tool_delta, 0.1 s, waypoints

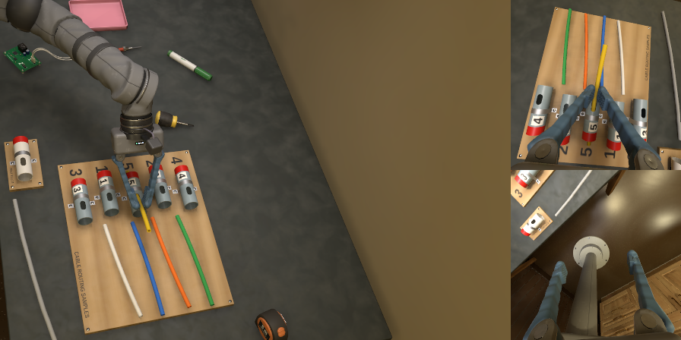R -415 1008 656, 0 100 0, -20 0 -98, 124. L -7 1184 766, 15 85 -51, -96 0 -29, 5. Camera 2071, 16 79 59, 98 -20 0

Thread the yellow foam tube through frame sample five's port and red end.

L500500500500500500523
